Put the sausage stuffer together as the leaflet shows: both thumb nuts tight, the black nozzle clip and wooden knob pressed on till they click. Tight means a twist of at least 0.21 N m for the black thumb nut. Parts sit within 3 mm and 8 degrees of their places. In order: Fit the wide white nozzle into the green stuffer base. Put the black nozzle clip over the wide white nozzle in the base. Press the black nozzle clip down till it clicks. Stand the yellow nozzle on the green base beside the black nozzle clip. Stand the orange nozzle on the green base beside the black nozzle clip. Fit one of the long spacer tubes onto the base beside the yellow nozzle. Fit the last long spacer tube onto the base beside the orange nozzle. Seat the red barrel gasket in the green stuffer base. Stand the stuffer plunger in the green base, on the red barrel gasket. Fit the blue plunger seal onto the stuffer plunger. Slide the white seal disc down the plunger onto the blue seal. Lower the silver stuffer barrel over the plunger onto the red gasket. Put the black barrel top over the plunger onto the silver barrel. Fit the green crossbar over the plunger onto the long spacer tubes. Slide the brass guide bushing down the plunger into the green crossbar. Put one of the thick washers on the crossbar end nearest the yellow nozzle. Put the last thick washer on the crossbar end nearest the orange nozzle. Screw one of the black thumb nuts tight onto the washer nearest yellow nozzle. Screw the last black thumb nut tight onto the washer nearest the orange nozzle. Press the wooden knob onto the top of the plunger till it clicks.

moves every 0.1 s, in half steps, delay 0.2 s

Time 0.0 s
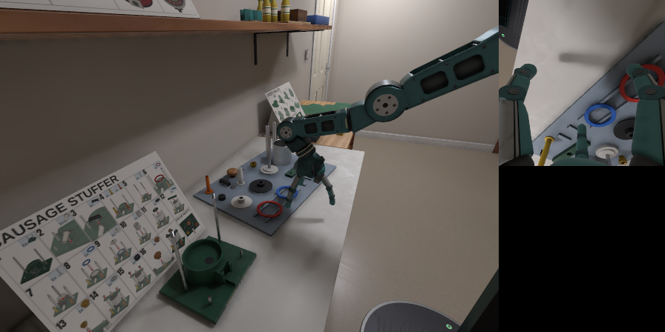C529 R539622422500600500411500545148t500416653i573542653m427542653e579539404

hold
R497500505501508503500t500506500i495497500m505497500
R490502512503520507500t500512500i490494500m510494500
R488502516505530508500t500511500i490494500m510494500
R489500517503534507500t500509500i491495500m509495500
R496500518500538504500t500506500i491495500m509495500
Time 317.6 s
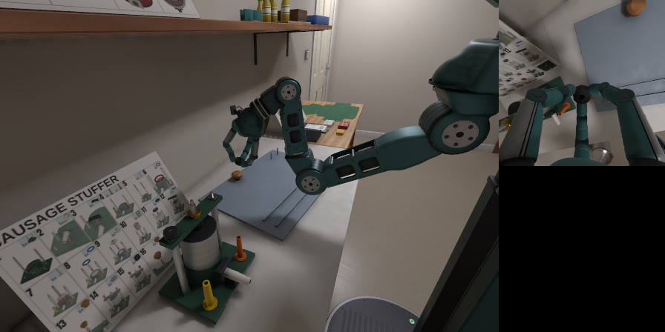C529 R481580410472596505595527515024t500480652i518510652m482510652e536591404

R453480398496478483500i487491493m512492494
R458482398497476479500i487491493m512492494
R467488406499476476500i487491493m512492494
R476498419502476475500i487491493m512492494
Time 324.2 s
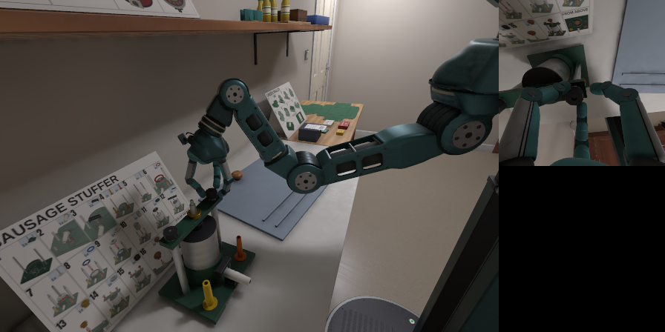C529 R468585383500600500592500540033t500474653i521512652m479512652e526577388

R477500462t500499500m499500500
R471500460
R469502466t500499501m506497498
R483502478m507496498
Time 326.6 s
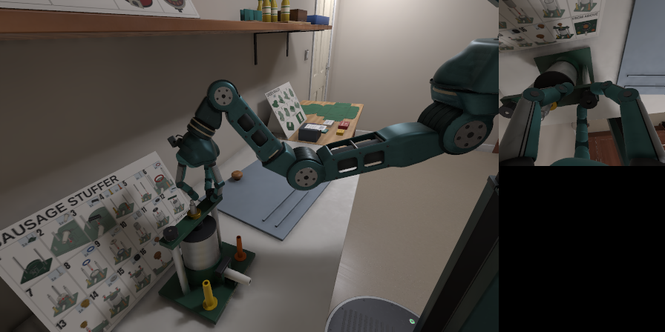C529 R461585375500600500592499540034t500475653i522512652m477513653e525573383

R540498497
R543500492i496498499
R542500489i494496498
R530500498i493496498
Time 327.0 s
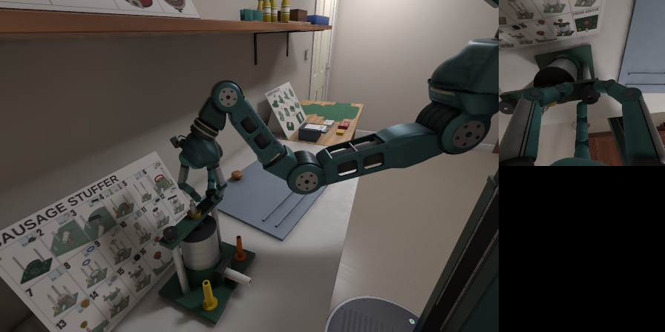C529 R467584375499600500592500540036t500475653i526515654m479512652e526578382

R505500515i494496498
R488502530i499499500
R484500537i501501501
R485500543t500502499i502501501
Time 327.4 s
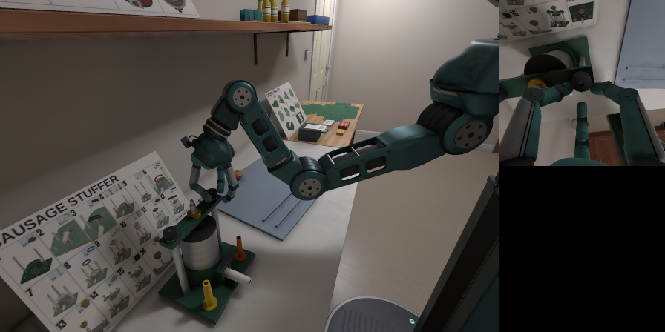C529 R471584376500600500592500540031t500475653i520511652m479512652e527579383

R488502545
R488500530t500506498
R486498500t500506498
R481500474t500501500
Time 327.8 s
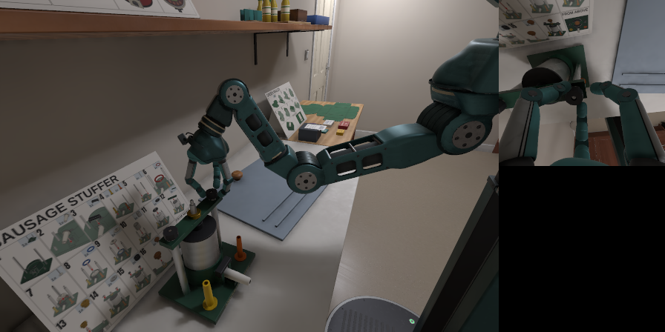C529 R468585383500600500592500540033t500474653i521512653m479512652e526577388

R477500462
R470500462
R467502465t500499500
R476502478m506496498
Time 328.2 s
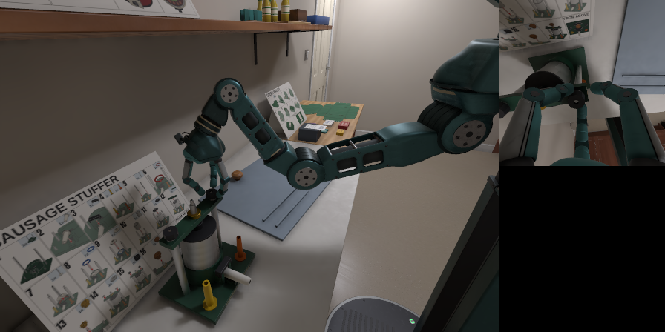C529 R465584379500600500592500540036t500476652i521512653m474515654e525574384

R489500491
Rm501500499
Rm499500500
R501500498
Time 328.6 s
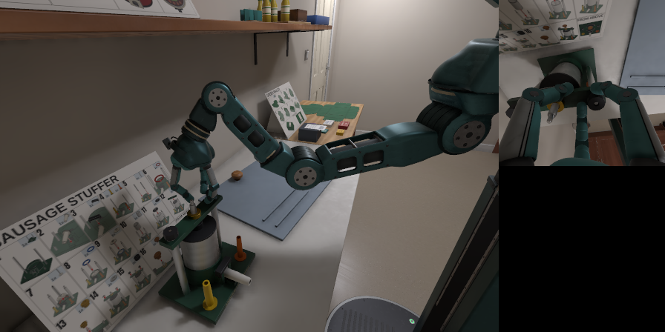C529 R460585375500600500592500540032t500475652i521512653m479512652e524572382

R508502498
R522500499
R534500498
R540500497
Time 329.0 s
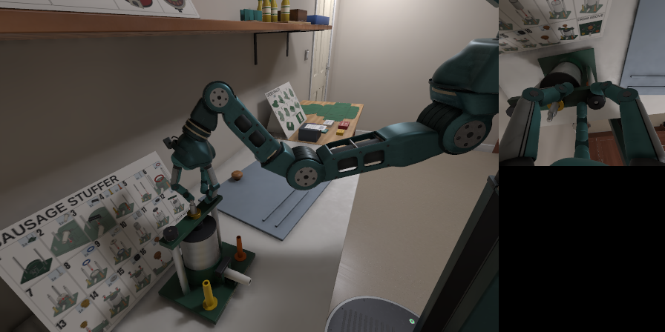C529 R461585375500600500592500540033t500475652i521512653m479512652e525574382

R545500493
R543498487i494497498
R528500496i493496497
R505500515
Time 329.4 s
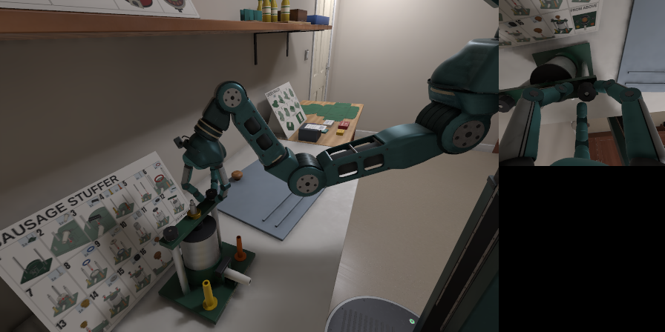C529 R469585375499600500592501540036t500475652i526515654m479512652e527579382

R487502532i499500500
R484500537i501501501
R485500543
R488500545t500505499
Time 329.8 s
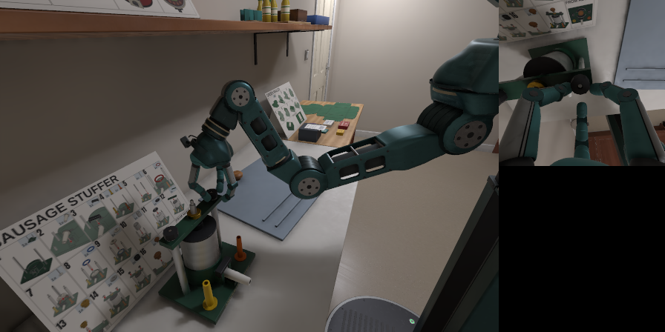C529 R470585377500600500592500540034t500472653i520512652m479512652e527579384

R488500530
R484500499t500506498
R479500473t500501500
R476500463
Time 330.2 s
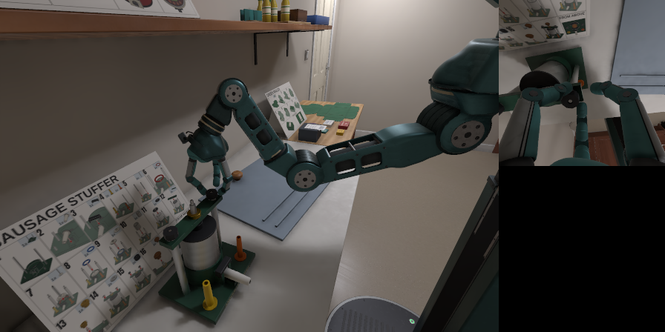C529 R467585384500600500592500540032t500476652i521512652m479512652e526576388

R471500463t500499501
R469502466t500499500m506496498
R483500478m507496498
R512498489
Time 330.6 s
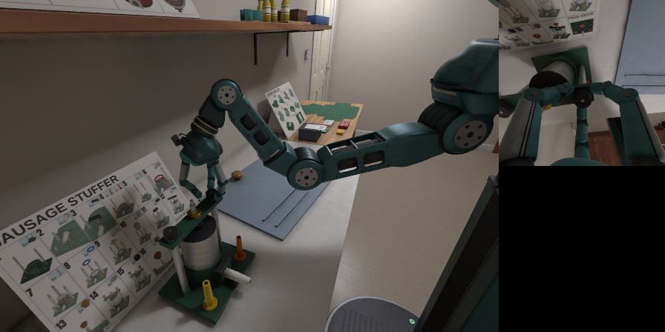C529 R463585377500600500592500540035t500476653i521512652m474515654e525573383

R535498496m501500500
R541500495
R543502492m499501500
R542500489i494497498
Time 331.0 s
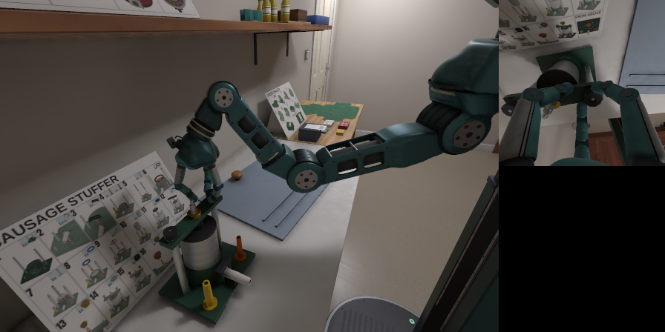C529 R465584376499600500592500540035t500475652i526515654m480512652e526577382

R528500496i493496498
R505500515
R490502531i499500500
R484500537
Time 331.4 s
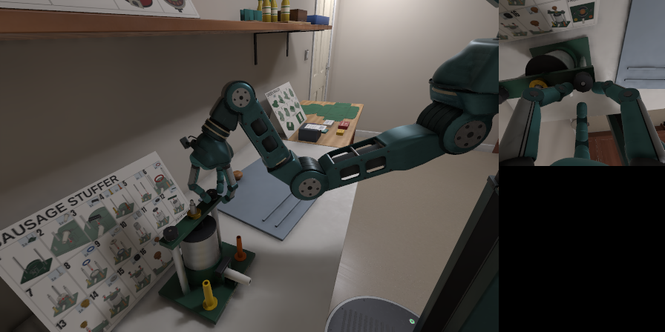C529 R471584374499600500592501540032t500475652i521512652m479512652e527580383

R485500543
R487502546t500505499i501501500
R488500530
R486500500t500506498
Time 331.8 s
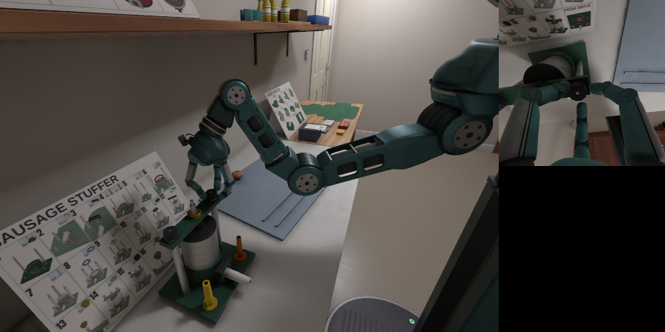C529 R468585381500600500592500540035t500471654i521512652m479512652e526578387

R481500474t500501499
R477500462t500499500
R471500460
R469502466m506497499
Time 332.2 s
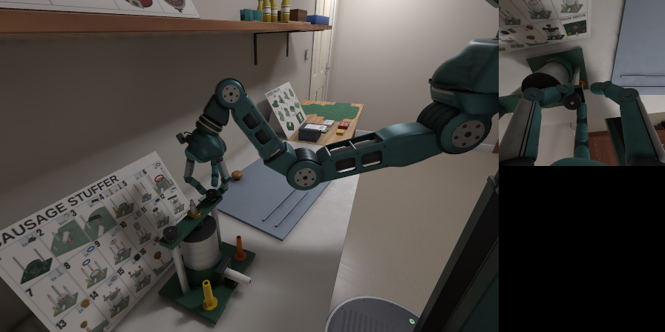C529 R466584382501600500592499540035t500477652i521512652m474515653e525575386

R483502478m507496498
R512498489m504498499
R534498495m501500500
R540498497
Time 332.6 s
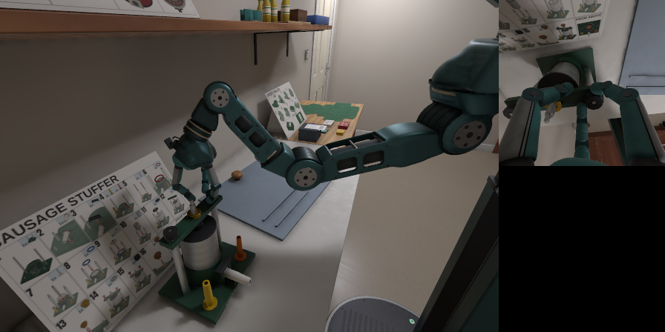C529 R461585375500600500592500540032t500475652i521512652m479512652e525574382

R545500493
R543500487i494497498
R528500496i493496498m499500500
R505500515i494497498
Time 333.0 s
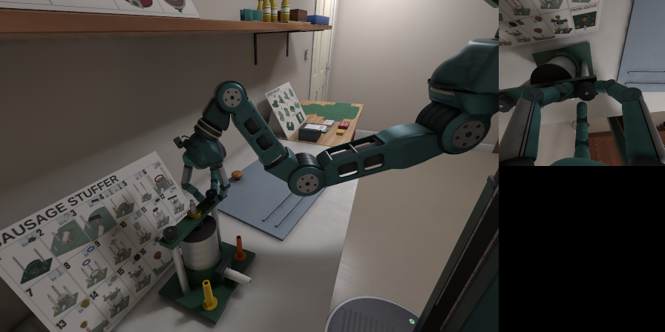C529 R469585375499600500592500540036t500475652i526515654m479512652e527579382

R489502533i499499500
R484502537
R485500543i502501501
R488500545t500505499
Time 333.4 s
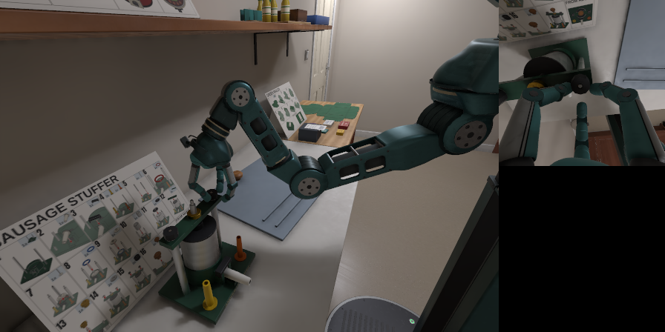C529 R470585377500600500591500540034t500472653i520511652m479512652e527579384

R488500530
R486500500t500506499
R481500474t500501500
R476500463t500499500
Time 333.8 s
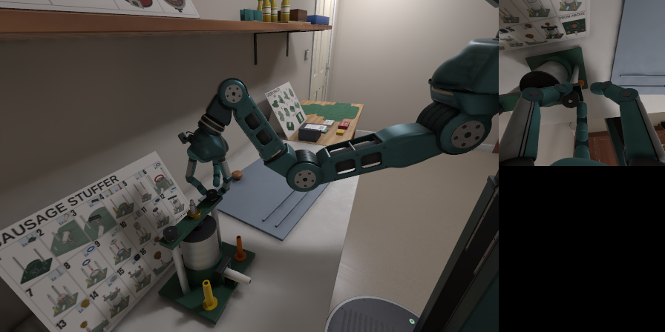C529 R467585384500600500592500540033t500476652i521512653m479512652e526577388

R470500462
R469502466m506496498
R484502476m507496498
R512500489
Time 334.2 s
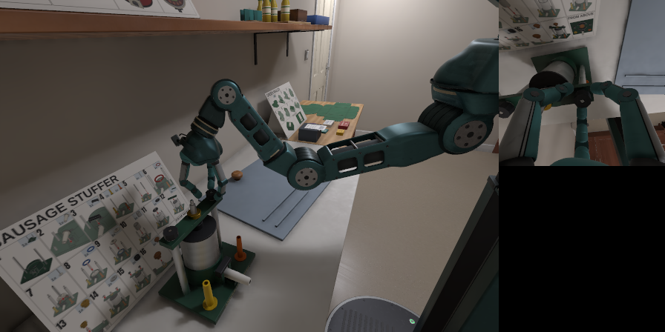C529 R463585377500600500592500540036t500475652i521512653m474515654e525573383

R534498495m501500500
R542498498
R545500493i496498499m499501500
R542500489i494497498
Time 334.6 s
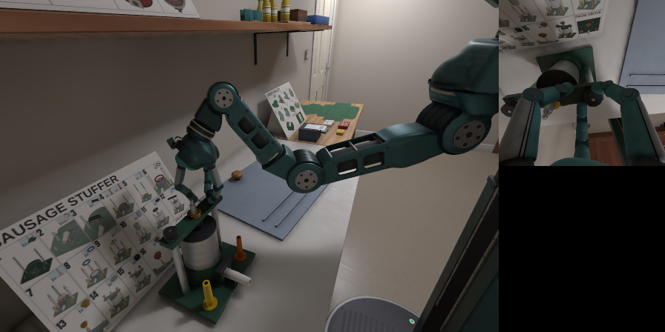C529 R464585375499600500592500540036t500475652i526515654m480512652e526577382

R528500496i493496497
R505500515i494497498
R490500531i499499500
R484500537i501501501
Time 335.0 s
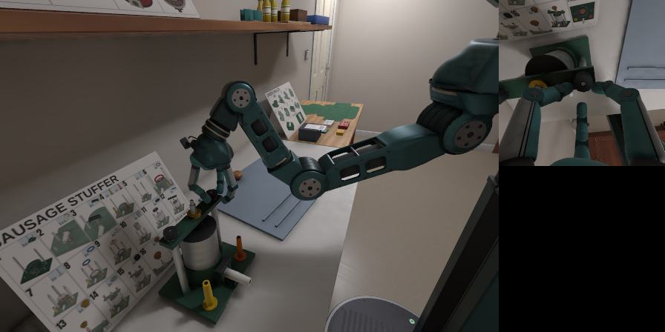C529 R471585374499600500592501540032t500475652i521512652m479512652e527580383

R485500543
R487502546t500505498
R487500532t500507498
R485500502
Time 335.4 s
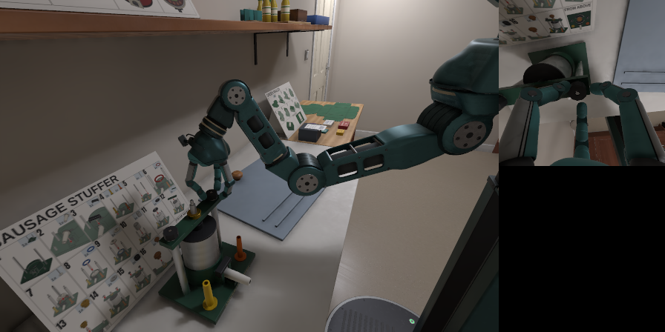C529 R468585381500600500592500540036t500470654i521512652m479512652e526578387

R480498471t500501500
R477500462
R470500458t500498501
R464502459m506497499
